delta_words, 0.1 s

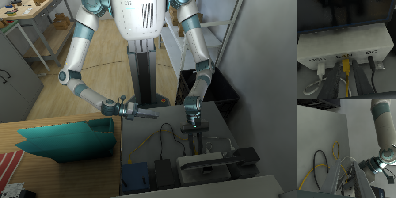R 10 665 470, 95 32 0, 31 -93 -21, 28. L 206 742 284, 8 76 -64, -99 0 -12, 29. Base. Camera 788, -4 74 67, 100 5 0

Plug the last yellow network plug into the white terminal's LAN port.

R right 0 L left 1 up 4 away 4 tipaway 0 close 1 B500500500
